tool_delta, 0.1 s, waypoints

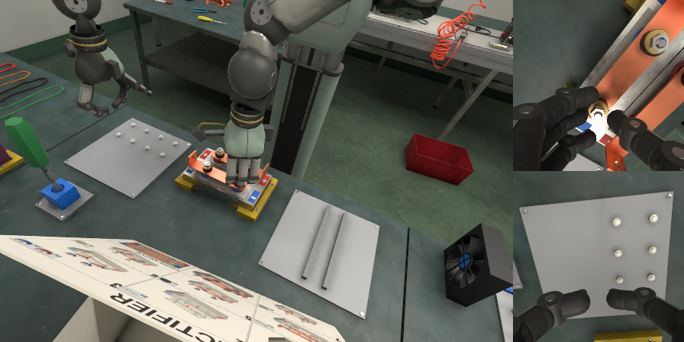R -298 390 535, 0 100 -1, 45 1 89, 13, tips 0 -16 129, 23 102 129, 0 14 130, -23 101 130. L 14 424 397, -2 100 1, -12 -1 99, 17, tips 0 17 144, 23 -9 145, 0 -18 147, -23 -8 145. Base. Camera 517, 9 72 69, 99 -12 0

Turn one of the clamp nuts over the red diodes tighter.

R500500500500500501499t500500500i500500500m500500500r500501499 L500500480500500498496t500499501i500495502m500502500r500494502 B500500500
